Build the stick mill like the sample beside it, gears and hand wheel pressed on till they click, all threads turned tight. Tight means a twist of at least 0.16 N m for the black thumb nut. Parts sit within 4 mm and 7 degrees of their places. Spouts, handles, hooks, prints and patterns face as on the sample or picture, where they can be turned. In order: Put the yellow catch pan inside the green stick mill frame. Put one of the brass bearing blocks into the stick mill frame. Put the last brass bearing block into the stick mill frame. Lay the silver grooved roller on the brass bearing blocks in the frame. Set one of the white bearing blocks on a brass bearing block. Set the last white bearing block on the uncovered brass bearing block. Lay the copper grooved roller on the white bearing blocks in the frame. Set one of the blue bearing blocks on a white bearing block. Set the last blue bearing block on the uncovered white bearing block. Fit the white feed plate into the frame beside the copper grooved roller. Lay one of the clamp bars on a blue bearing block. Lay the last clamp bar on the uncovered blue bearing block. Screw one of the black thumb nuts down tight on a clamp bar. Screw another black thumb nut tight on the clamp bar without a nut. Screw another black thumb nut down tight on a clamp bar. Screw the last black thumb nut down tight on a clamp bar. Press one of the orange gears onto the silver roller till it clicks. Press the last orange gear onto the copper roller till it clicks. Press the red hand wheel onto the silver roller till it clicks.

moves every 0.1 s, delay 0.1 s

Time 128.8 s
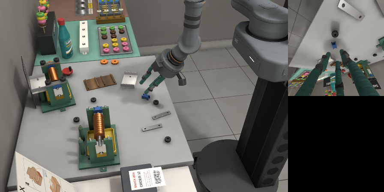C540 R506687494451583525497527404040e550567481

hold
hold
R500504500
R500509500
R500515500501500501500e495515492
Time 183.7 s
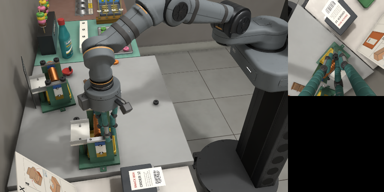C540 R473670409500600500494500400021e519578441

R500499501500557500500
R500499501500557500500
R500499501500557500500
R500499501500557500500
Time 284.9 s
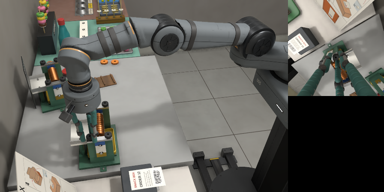C540 R458670407500600500411500454027e514591425

R500500499500441500500e499500498
R500500501500441500500
R500500501500442500500
R500500500500442500500
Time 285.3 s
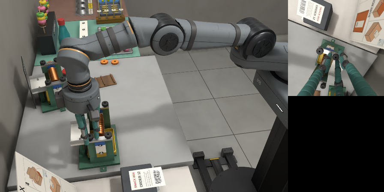C540 R458670407501600500481500402027e514590424

R500500500500441500500
R501500500500441500500
R500500500500441500500
R500500500500441500500e500502500
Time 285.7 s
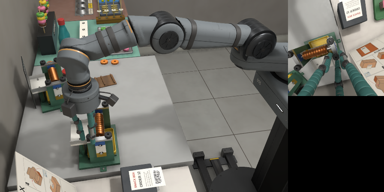C540 R458670407501600500555500416027e514588423

R500500500500441500500
R500500501500441500500
R500500500500441500500
R500500499500441500500
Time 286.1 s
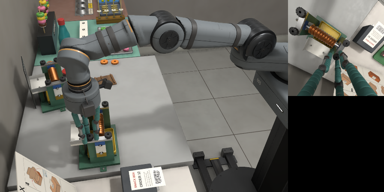C540 R458670407500600500600500502027e514588423

R500500500500441500500
R500500500500441500500
R500500500500445500500
R500500500500466500500
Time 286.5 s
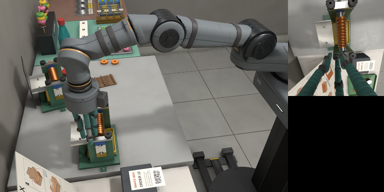C540 R458670407500600500561500579027e514587423

R500500500500488500500
hold
hold
R500500500500501500491
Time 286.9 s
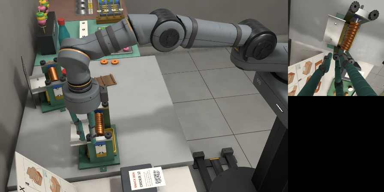C540 R458670407500600500534500594027e514586423

R500500500500505500500
R500500500500525500500e501503502
R500500500500547500500
R500500500500557500500
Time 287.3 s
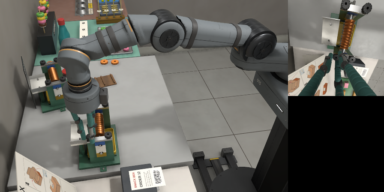C540 R458670407500600500558500582022e514587423

R500500500500559500496
R500500500500559500500e499503501
R500499500500558500500
R500499500500559500500
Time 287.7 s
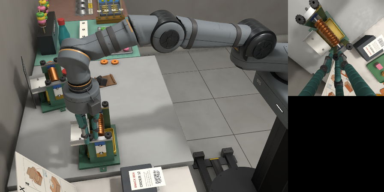C540 R458670407500600500600500507021e514587423

R500499500500560499500
R500499500500559499500
R500499500500559500500e499504502
R500499500500559500500
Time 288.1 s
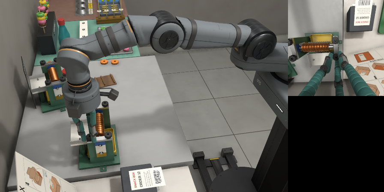C540 R458670407501600500575499434021e514588423

R500499500500559500500
R499499500500560500500
R499499500500560500500e499506502
R499499500500559500500
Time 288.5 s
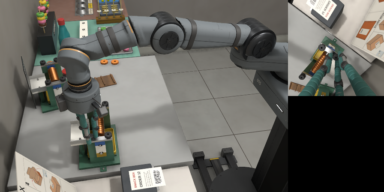C540 R458670407501600500484500401021e514589424

R499499500500559500500
R499499500500559500500
R499499500500559500500
R499499500500559500500
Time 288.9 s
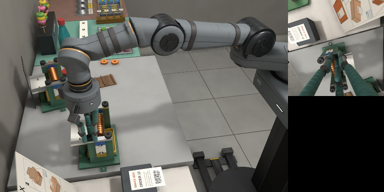C540 R458670407500600499413500450021e514591425

R499499500500560500500e499506501
R499499500500559500500
R499499500500559500500
R499499500500559499500e499509500
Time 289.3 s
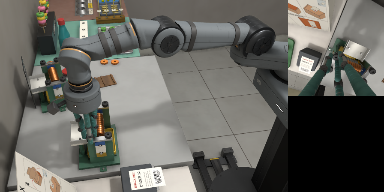C540 R458670407500600499407500537021e514592426

R499499500500559499500
R499499500500559500500
R499499500500554500500
R499499500500534500500
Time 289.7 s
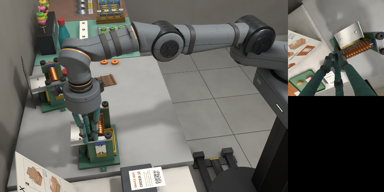C540 R458670407500600500460500592021e514596426

R499499500500513500500
hold
hold
R499499500500498500510
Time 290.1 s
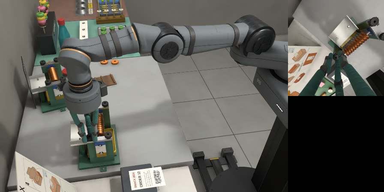C540 R458670407500600500491500600021e514597426

R499499500500494500506
R499499500500474500500
R501500500500453500500e500494500
R501500499500443500500
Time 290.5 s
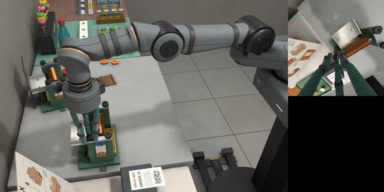C540 R458670407500600500464500593027e514596426

R500500500500442500500
R500500500500441500500
R500500500500440500500
R500499500500441500500e500498499
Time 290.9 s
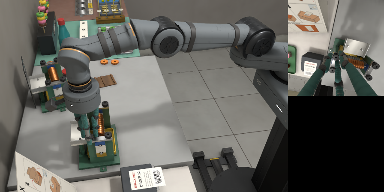C540 R458670407500600500405500531027e514593425

R501500500500441500500
R500501500499441500500
R500501500499441500500
R500500500500440500500
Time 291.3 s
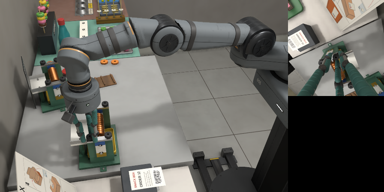C540 R458670407501600499416500446027e514591425

R500499500500441501500
R500500500500441500500
R500500501500441500500e499502499
R500500500500441500500
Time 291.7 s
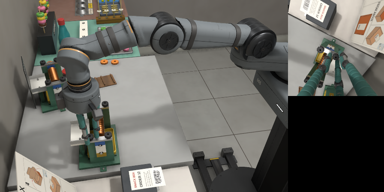C540 R458670407501600500490500400027e514589424

R500500500500441500500
R500500500500440500500
R500500500500441500500
R500499501500441500500
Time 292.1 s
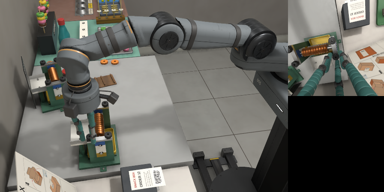C540 R458670407501600500572500430027e514588423

R500500500500441500500
R500500499500441500500
R500500500500441500500e500501501
R500500501500441500500
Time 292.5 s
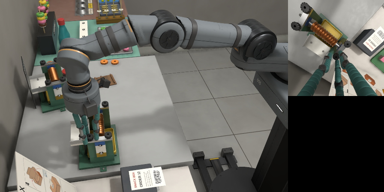C540 R458670407500600501599500512027e514587423

R501500501500440500500
R500500500500441500500
R500500499500446500500
R500500500500466500500
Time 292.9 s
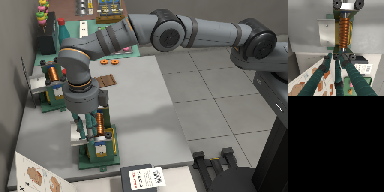C540 R458670407500600501553500585027e514587423

R500500500500487500500
hold
hold
R500500499500502500491
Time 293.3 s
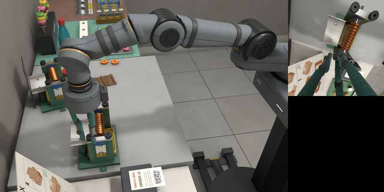C540 R458670407500600501534500594027e514586423

R500500500500506500500
R500500500500525500500
R500500500500546500500e500503501
R500500500500557500500
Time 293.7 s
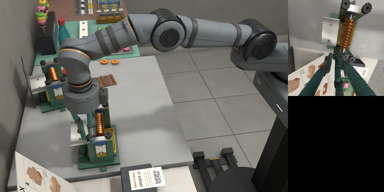C540 R458670407500600501558499582022e514586423

R500500500500559500496
R500500500500559500500
R500500500500559500500e499503501
R500500500500559500500
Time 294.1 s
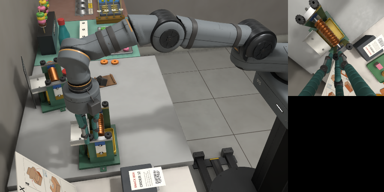C540 R458670407500600500600500507021e514587423

R500500500500559500500
R500500500500559499500
R500499500500560499500e499505501
R500499500500559500500
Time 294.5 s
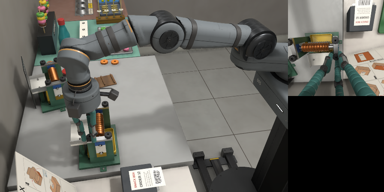C540 R458670407501600500568500426021e514588423

R500499500500559500500
R500499500500560500500
R499499500500559500500e499505502
R499499500500559499500
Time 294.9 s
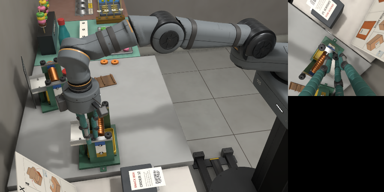C540 R458670407501600500484500401021e514588424

R499499500500559500500
R499499500500560500500
R499499500500559500500e500505502
R499499500500559500500
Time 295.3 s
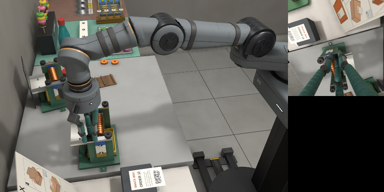C540 R458670407501600499413500451021e514590425

R499499500500559500500
R499499500501559500500
R499499500501559500500e501508500
R499499500500559500500
